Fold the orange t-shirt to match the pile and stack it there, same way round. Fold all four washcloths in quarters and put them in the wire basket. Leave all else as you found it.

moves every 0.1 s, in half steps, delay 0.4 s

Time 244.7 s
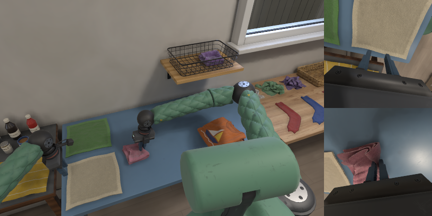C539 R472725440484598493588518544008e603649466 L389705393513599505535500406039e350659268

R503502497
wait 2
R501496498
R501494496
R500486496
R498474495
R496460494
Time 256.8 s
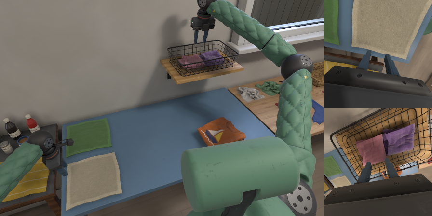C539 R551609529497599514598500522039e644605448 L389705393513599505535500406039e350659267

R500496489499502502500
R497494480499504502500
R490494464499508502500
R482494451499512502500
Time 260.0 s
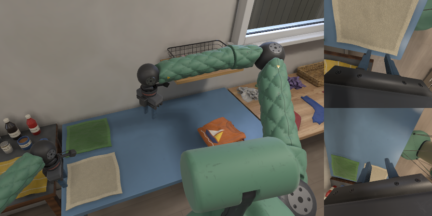C539 R485657430498600506574506433039e612593451 L393708379507600503534500406039e352657258

R446564433496516500500e403518502 L508504478
R446566433496516500500 L509506476499500502500
R449564436497518501500 L511506476499502504500
R451566437497518501500 L511508476
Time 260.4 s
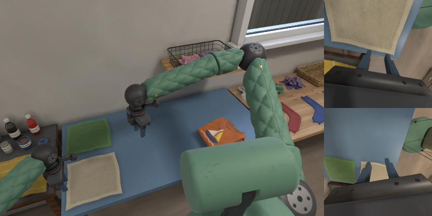C539 R474672416499600504564504423039e595594453 L394709375505600502533500406039e352657255

R452570440497516501500 L510510478499500504500
R454570445497516501500e408532489 L510510480499500504500
R461570449497518501500 L510512480
R468570454497518501500 L507514481499502502500
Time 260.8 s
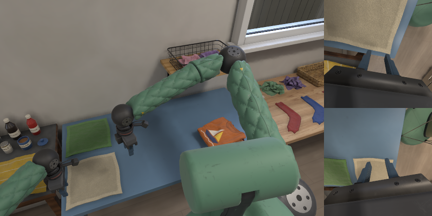C539 R462686403499600502553502415039e575597453 L396711371503600501533500405039e353656251

R477568464500514500500 L506516485
R483562472500512500500 L506516489499500502500
R489552477499508502500 L505518491
R492548482499506502500 L505520493
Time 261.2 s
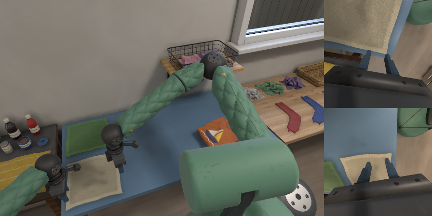C539 R452702391500600500542501409039e557602450 L397714366501600500533500405039e354656248

R496538488500506500500 L504518495
R497528490500506500500 L504514495
R500518494e482514496 L501508496
R501510496 L503504499
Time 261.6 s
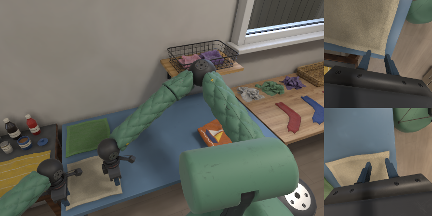C539 R448715385500600500535500406039e546610449 L397719364500600500532500405039e354656247

R501502498 L503500499
hold
hold
hold
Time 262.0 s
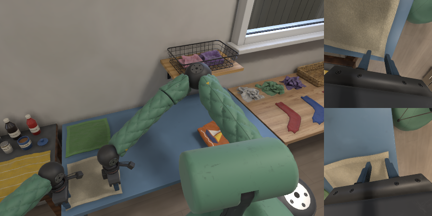C539 R447722384500600500532500405039e542613448 L397722363500600500532500405039e354657246

hold
hold
L504498500
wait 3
R505502498 L502500501
R509510493 L501508503
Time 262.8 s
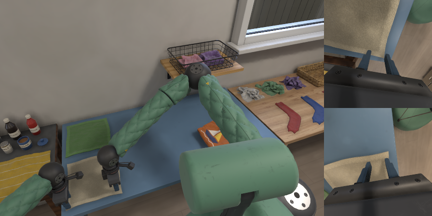C539 R447722384500600500532500405039e542613448 L398722363500600500532500405039e354657246

R512518490 L501514503
R514520490 L501514503
R512516492 L501510503
R508508495 L502504501
R503504497
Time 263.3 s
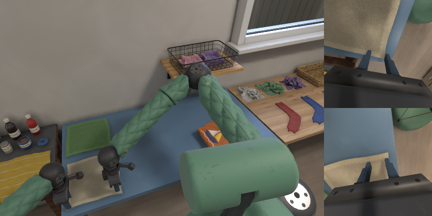C539 R448723383500600500532500405039e541614448 L398724364500600500532500405039e354657247

R503504499
R503504499 L502500501
L502502501
L502502501
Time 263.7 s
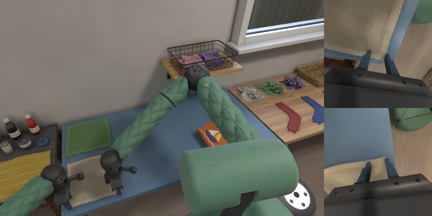C539 R449727382500600500532500405039e541616449 L397727364500600500532500405039e354658247

R502502501 L502502501
R502504501500500500494 L502502501500500500494
R501502503 L501500503
R500502504500500500490 L500502504500500500490
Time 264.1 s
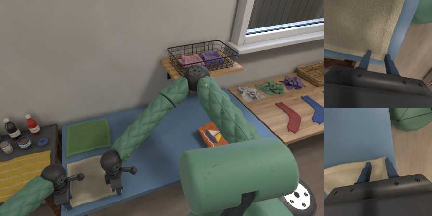C539 R449727382500600500532500405039e541616449 L397727364500600500532500405039e354658247

R500504504 L500502504
R500502504500500500492 L500502504500500500492
R500502504 L500502504
R500504504500500500495 L501500503500500500495
